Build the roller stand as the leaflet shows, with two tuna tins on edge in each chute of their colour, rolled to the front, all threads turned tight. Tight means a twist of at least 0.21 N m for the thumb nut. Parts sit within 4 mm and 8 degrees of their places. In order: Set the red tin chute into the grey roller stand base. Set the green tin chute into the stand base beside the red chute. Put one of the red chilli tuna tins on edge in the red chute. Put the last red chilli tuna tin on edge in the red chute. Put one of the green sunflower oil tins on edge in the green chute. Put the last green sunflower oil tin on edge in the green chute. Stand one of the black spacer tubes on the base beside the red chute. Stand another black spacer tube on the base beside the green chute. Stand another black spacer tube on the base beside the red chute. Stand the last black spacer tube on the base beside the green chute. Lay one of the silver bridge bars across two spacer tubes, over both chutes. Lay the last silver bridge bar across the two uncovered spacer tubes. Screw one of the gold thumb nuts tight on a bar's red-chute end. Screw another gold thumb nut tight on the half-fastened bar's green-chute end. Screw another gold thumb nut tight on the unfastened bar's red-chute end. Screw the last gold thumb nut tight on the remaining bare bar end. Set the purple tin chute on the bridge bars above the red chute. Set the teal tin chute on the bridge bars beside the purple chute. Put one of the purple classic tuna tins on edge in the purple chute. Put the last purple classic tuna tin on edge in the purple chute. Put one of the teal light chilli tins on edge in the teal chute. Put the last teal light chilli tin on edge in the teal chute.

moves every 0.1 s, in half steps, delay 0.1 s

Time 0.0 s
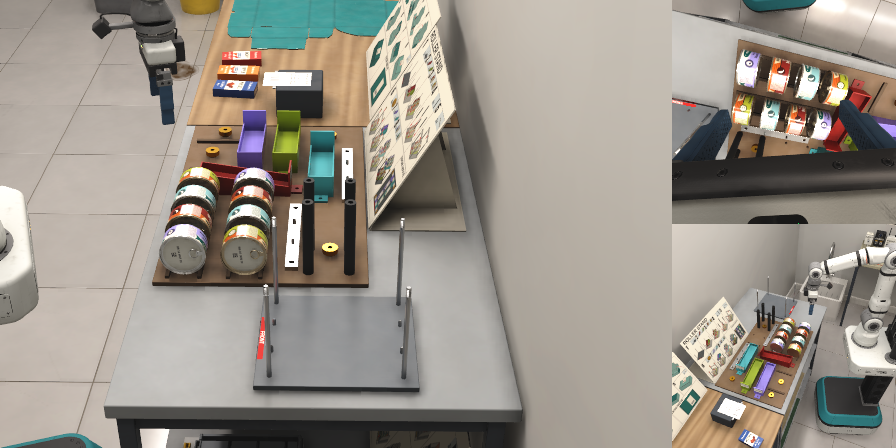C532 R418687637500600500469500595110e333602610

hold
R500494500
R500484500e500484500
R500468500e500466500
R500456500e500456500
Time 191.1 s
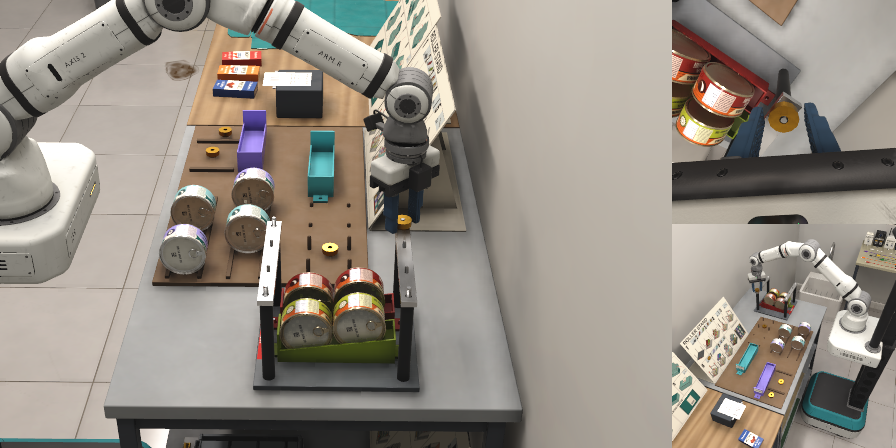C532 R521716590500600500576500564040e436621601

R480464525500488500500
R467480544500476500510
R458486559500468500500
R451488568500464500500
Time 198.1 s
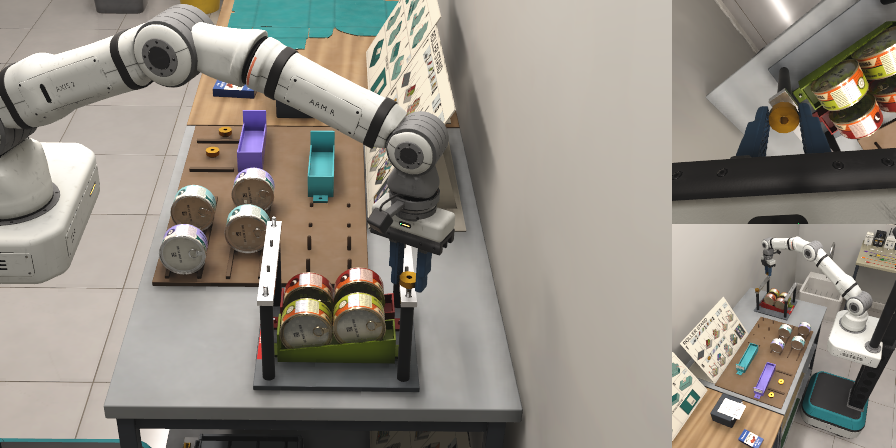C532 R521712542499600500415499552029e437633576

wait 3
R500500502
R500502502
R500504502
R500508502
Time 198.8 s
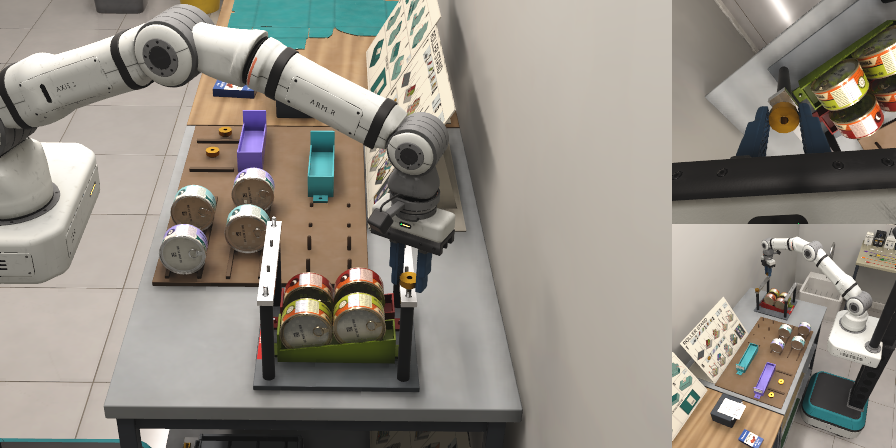C532 R521712543499600500415499552029e437633577

R500510500
R500510500
R500510500
R498510500
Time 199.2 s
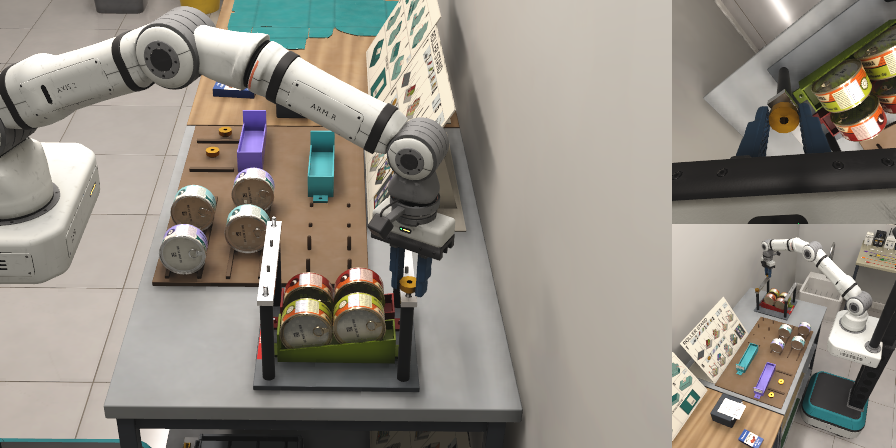C532 R521715543499600500415499552029e438634576

R498510500
R500510500
R498508500
R500500500
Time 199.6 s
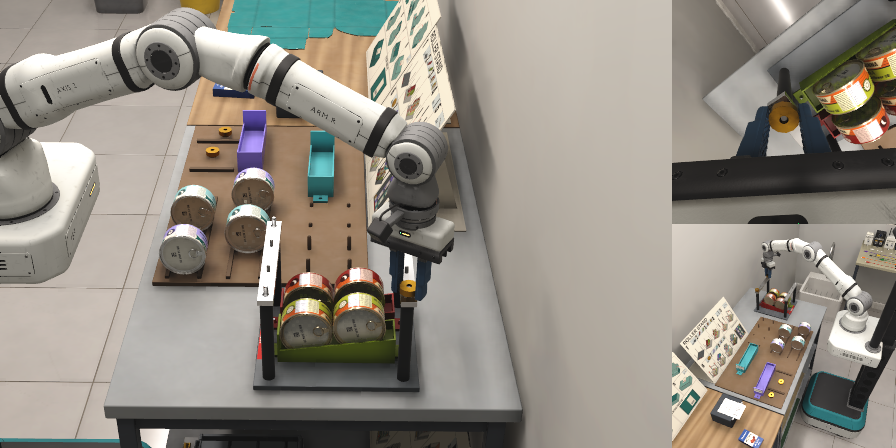C532 R521716543500600500415500552029e438635576

hold
hold
hold
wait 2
R498500500500542500500
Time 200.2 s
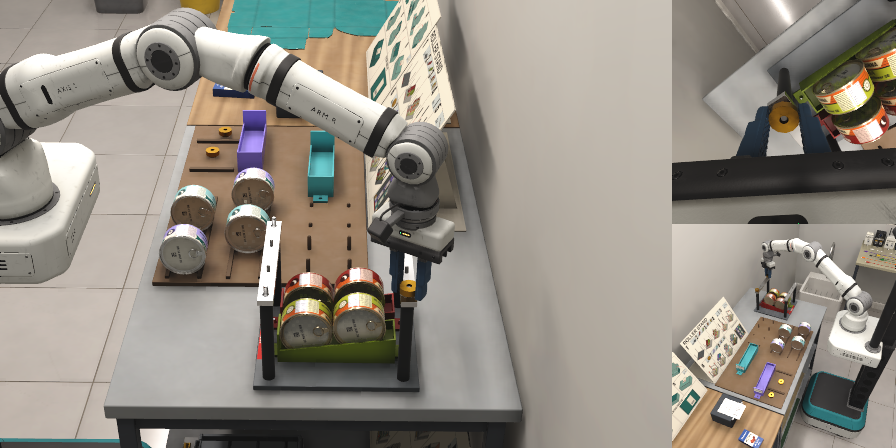C532 R521716543500600500415499552029e438635576

R498500500500586500500
R498500502500602502500
R498500502500602502500
R498500502500602500500
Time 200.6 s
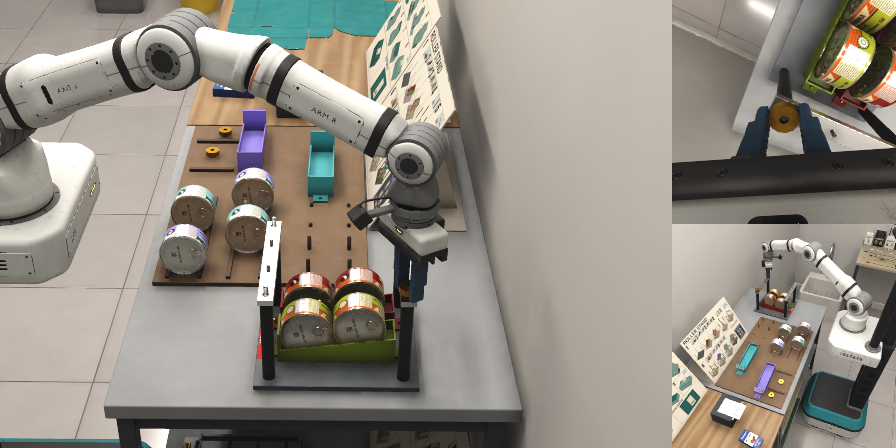C532 R521716543499600500468499595029e438635576

R498500502500602500500
R498500502500602500500
R498500502500602500500
R500500502500602500500
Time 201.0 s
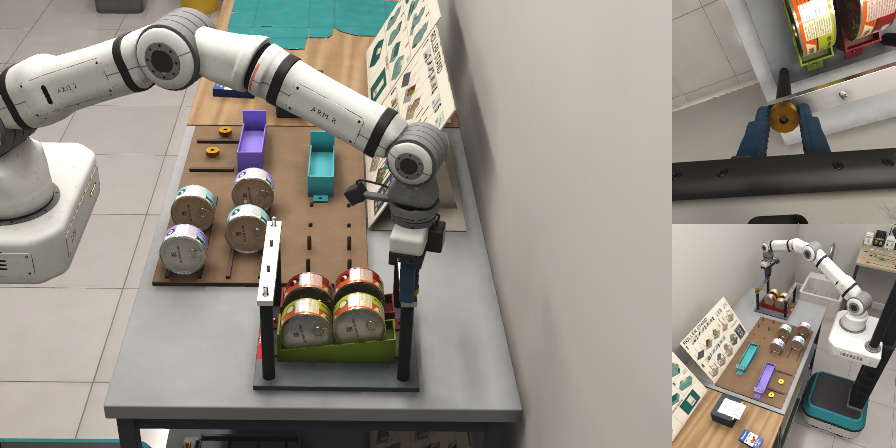C532 R521716543499600500543500591028e438634576

R500500502500604500500
R500500502500604500500
R500500502500602500500
R500500502500602500500
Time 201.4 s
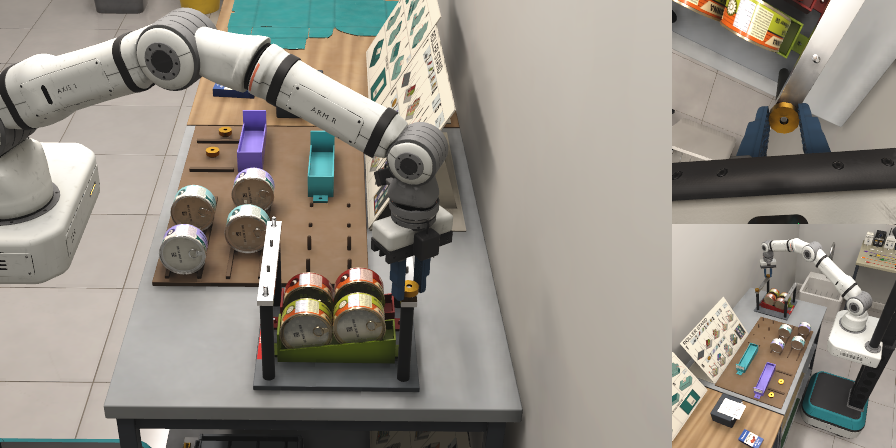C532 R521716543499600500594501535028e438635576

R500500500500602500500
R500500500500602500500
R500500500500602500500
R500500500500604500500
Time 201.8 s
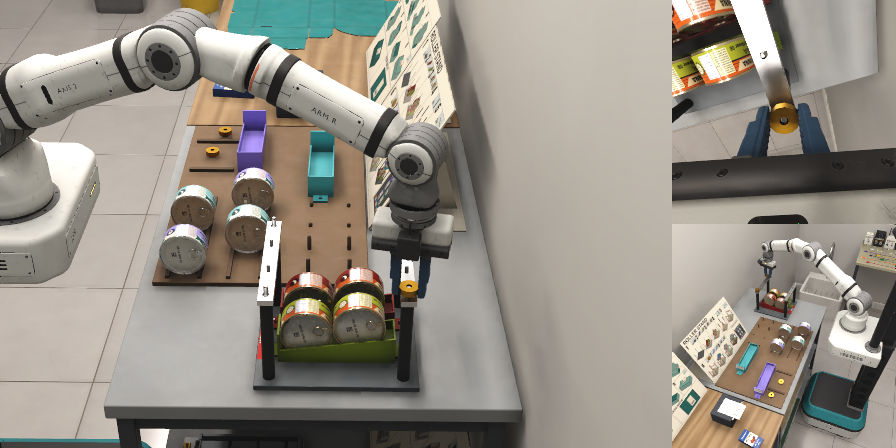C532 R521716543499600501592501460027e438635576

R500500500498604500500
R500500500498602500500
R500500500500602500500
R500500500500602500500
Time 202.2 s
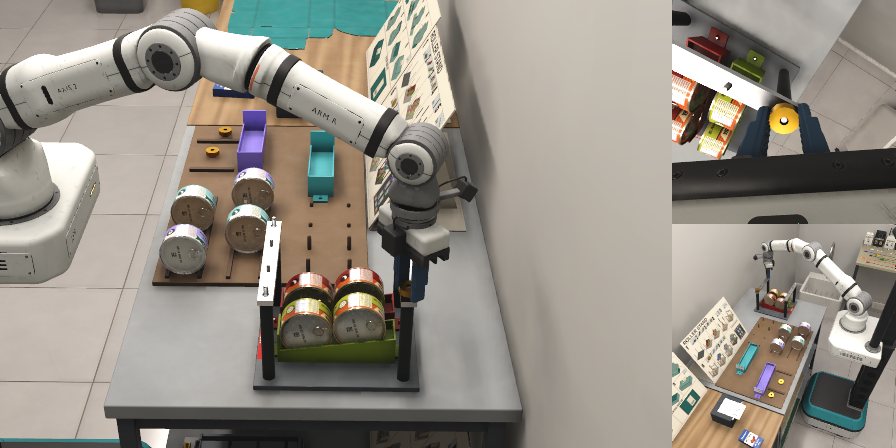C532 R521716543500600501538501407027e438635576

R498500500498594500513
R498500500500554500500
R498500502500504500500
R500500500500452500500
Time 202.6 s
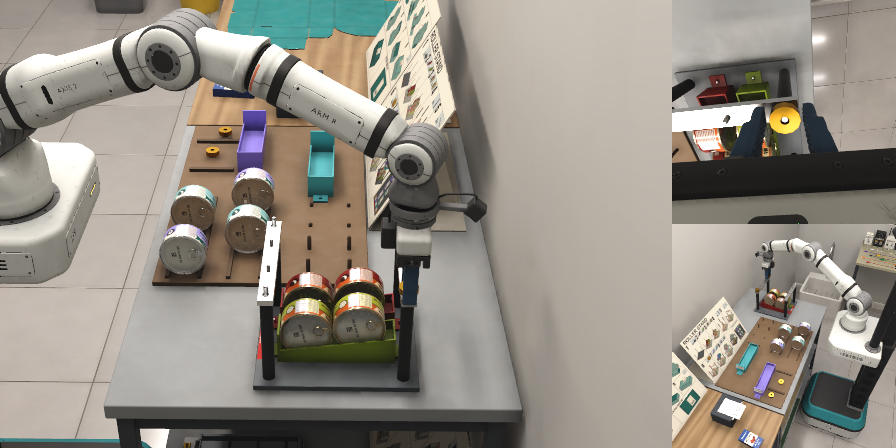C532 R521716543500600500499500400040e438635576

R500500500500414500500
R500500500500396500500
R500498500500394500500
R500498500500394500500
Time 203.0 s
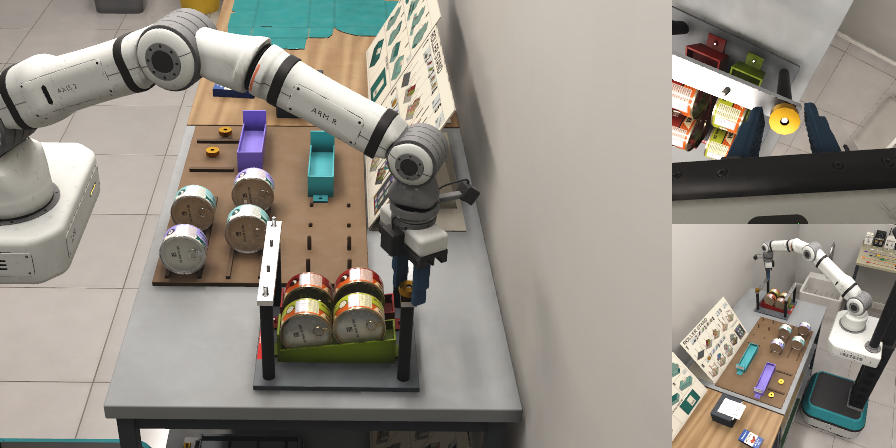C532 R521716543499600500564500424040e438635577

R500498500502394500500
R498500500502392500500
R498500500500392500500
R500498500500394500500
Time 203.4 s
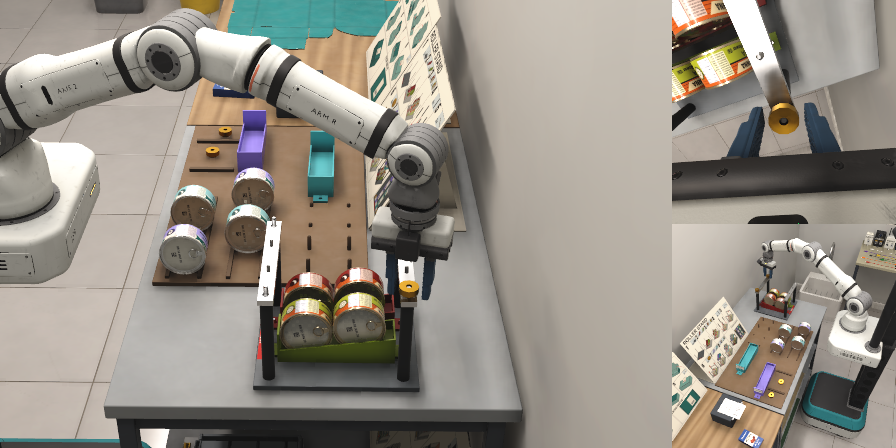C532 R521716543500600501600501494040e438635576

R500498500500394500500
R498500500500394500500
R498500500500394500500
R500500500502394500500
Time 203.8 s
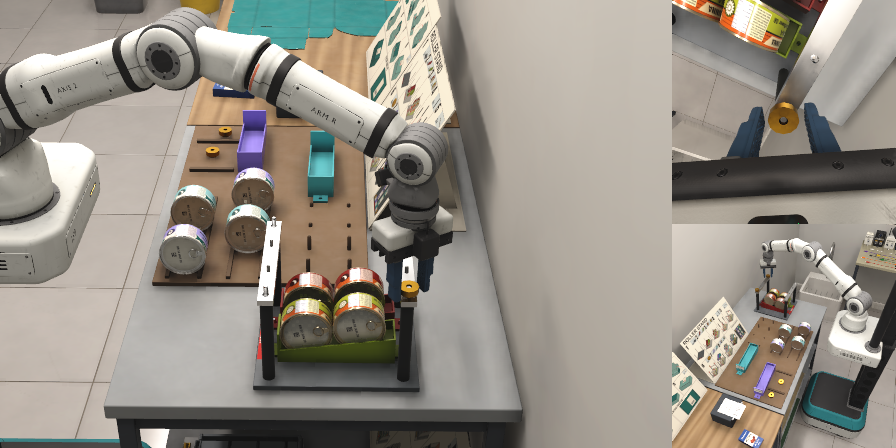C532 R521716543500600500567500574040e438634577

R500500500502394500500
R500500500500394500500
R498498500500394500500
R498498500500394500500
